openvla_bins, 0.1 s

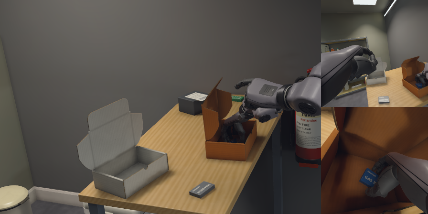R 292 138 1880, 11 94 34, -69 -18 71, 57, tips 15 10 125, 24 83 126, 5 83 125, -14 83 122, -36 84 109. L 263 -13 1326, -12 41 90, 81 57 -15, 0, tips 32 -78 94, 27 -111 121, 5 -40 64, -11 -37 59, -27 -36 54. Base. Camera 1665, -11 -94 -34

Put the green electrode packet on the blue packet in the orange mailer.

128 120 125 128 128 128 174 128 126 128 128 130 128 128 130 128 128 130 128 128 130 128 128 128 128 128 128 128 0 128 128 128 128 128 128 128 128 128 128 128 128 128 128 128 128 128 128
